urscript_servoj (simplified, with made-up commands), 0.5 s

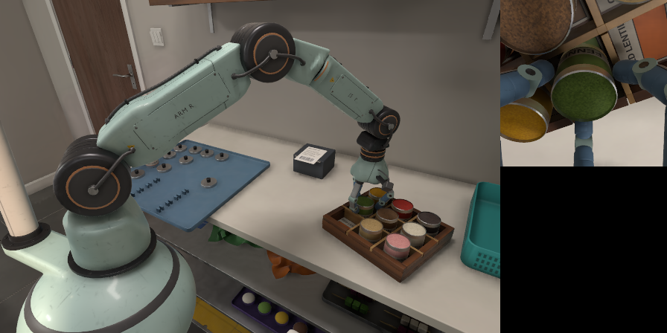R joints 43 53 72 6 51 -141, 449 -426 66, 1 1 -100, -7 100 1, 57, tips 0 -36 146, 31 18 146, -32 19 147. Torso joints 307. Base. Camera -316 -475 605, 77 41 -49, 44 -90 -6
servoj([0.7498, 0.9305, 1.2500, 0.1035, 0.8921, -2.4582])
rq_move(153)
set_thumb([0.000, -0.036, 0.146])
set_index([0.031, 0.018, 0.146])
set_middle([-0.032, 0.019, 0.147])
set_torso([0.307])
set_base([0.000, 0.000, 0.0000])

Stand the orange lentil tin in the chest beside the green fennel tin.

servoj([0.7161, 0.8084, 1.3470, 0.0979, 0.9138, -2.4191])
rq_move(134)
set_thumb([0.000, -0.041, 0.146])
set_index([0.036, 0.021, 0.146])
set_middle([-0.036, 0.021, 0.147])
